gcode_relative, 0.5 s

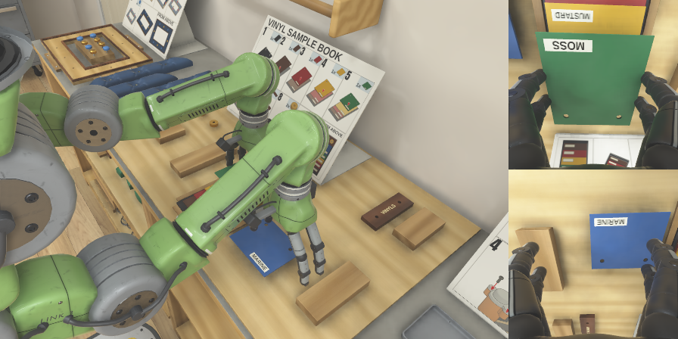R 439 -191 865, 0 0 -100, -1 100 0, 126, tips 18 -74 146, 18 74 147, -18 74 147, -18 -74 146. L 518 25 844, -1 0 -100, -1 100 0, 114, tips 18 66 148, 18 -64 148, -18 -64 148, -18 65 148. Base. Camera 120 -510 1447, 45 60 -66, 81 -59 2

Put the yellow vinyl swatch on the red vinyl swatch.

T2 G91 G1 X-0.1 Y-0.1 Z-7.6 A0.0 B0.0 C0.0 S98.5
